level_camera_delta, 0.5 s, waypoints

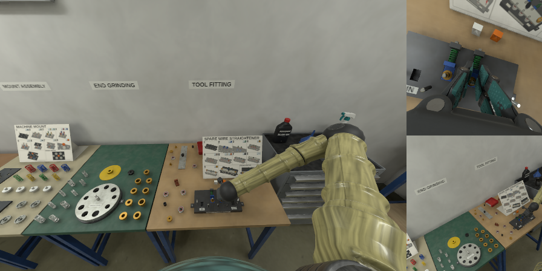R 111 764 449, -1 90 44, 100 0 4, 17. Base. Head -17 36. Camera 1698, 0 58 81, 100 0 0

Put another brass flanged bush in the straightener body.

R495469504500498500500 B500500500 E501500
